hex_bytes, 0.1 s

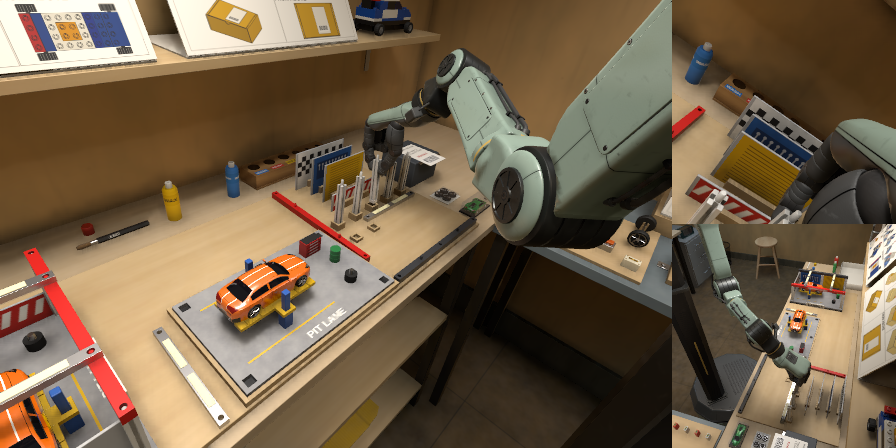R 125 367 760, -4 100 4, -66 -6 75, 0, tips 19 44 148, 22 71 150, 8 52 79, -13 49 71. Base. Camera 1292, 5 57 82, 100 -8 0

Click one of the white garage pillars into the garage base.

80180876B800800800FFF8008008008008008008018077EC800800800800800800
